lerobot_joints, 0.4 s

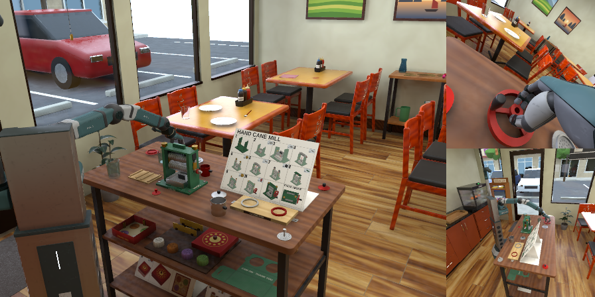R joints 47 77 42 23 10, 609 -562 24, 9 6 -99, 57 -82 1, 21, tips 15 29 124, 23 65 125, 6 65 124. Torso joints 691. Base. Camera -1578 -345 878, 91 -21 -36, -23 -97 -2
{"j1.pos": 47.2, "j2.pos": 76.5, "j3.pos": 42.3, "j4.pos": 23.5, "j5.pos": 10.1, "grip.pos": 22, "thumb_x.pos": 14.6, "thumb_y.pos": 29.0, "thumb_z.pos": 123.7, "index_x.pos": 23.2, "index_y.pos": 65.3, "index_z.pos": 124.7, "middle_x.pos": 5.8, "middle_y.pos": 65.0, "middle_z.pos": 123.8, "t1.pos": 690.6, "forward.pos": 0.0, "left.pos": 0.0, "turn_left.pos": 0.0}

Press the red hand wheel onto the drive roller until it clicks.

{"j1.pos": 47.1, "j2.pos": 74.3, "j3.pos": 44.3, "j4.pos": 23.9, "j5.pos": 10.2, "grip.pos": 6, "thumb_x.pos": 17.7, "thumb_y.pos": 52.0, "thumb_z.pos": 115.7, "index_x.pos": 21.5, "index_y.pos": 52.4, "index_z.pos": 120.8, "middle_x.pos": 5.8, "middle_y.pos": 56.0, "middle_z.pos": 120.8, "t1.pos": 690.6, "forward.pos": 0.0, "left.pos": 0.0, "turn_left.pos": 0.0}
